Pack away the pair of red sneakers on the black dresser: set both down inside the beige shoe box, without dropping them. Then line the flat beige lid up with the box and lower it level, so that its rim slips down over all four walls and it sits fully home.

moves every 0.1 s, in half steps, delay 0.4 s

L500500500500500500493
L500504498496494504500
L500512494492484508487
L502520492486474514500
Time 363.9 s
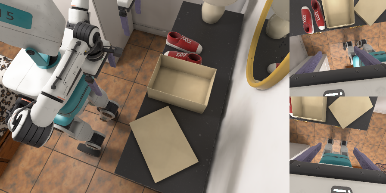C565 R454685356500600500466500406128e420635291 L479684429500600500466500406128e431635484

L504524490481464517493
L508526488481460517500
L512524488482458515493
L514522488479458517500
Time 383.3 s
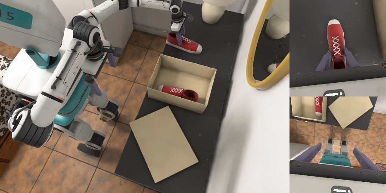C565 R454685356500600500466500406128e420635292 L549774475523597490460500408048e459704493

L500458500500500500490
L500432500498500500490
L500412500498500500490
L500400500500500500490
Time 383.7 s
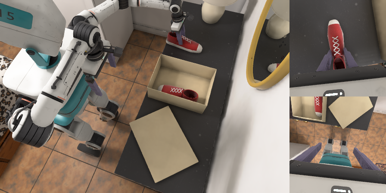C565 R454685356500600500466500406128e420635292 L549770475524597490460500408041e459703493

L500398500500500500490
L500396498500500500490
L498400494e516476489
L497412470
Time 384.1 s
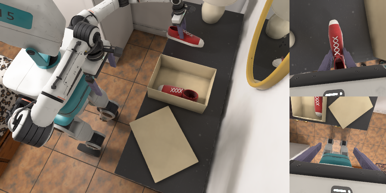C565 R454685356500600500466500406128e420635292 L549753476523597490460500408038e460700493

L496432442500498498500
L495462416
L491488404500498500500
L489502398
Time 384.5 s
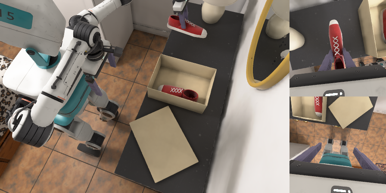C565 R454685357500600500466500406128e420635292 L548730471524597490460500408036e464695490

L489504396498498500500
L489502398498498500500
L489500398498498500500
L491500398500498500500e531504459
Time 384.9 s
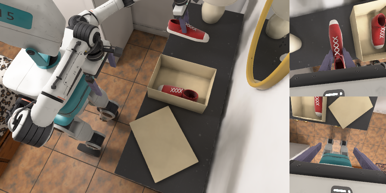C565 R454685356500600500466500406128e420635292 L547728453524597491462501408036e469696485

L491502398500498500500
L491500402498498500500
L491500412498498500500
L492500434
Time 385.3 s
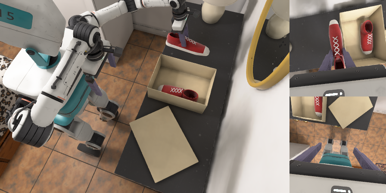C565 R454685356500600500466500406128e420635292 L545728430524597491464501407036e476698477

L495500456
L499498478
hold
hold
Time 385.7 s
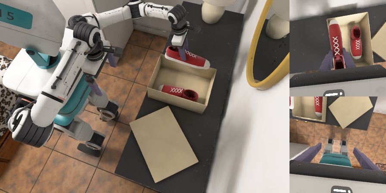C565 R454685356500600500466500406128e420635292 L543729410524597491465500406036e482699467

L498516502
L498540500
L500568502
L500586502
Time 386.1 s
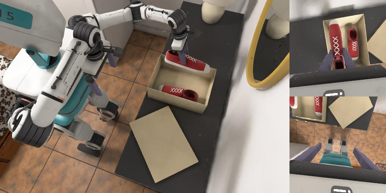C565 R454685356500600500466500406128e420635291 L543729409524597491465500406036e483699465

L498598500
L498600500500498500500e484532513
L500594500e486528510
L500584500e488528506
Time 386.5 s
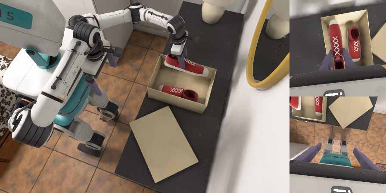C565 R454685356500600500466500406128e420635291 L543746409524597491465500406036e480705468

L500564500e490522504
L498544500
L498530500
L500526500500500500532
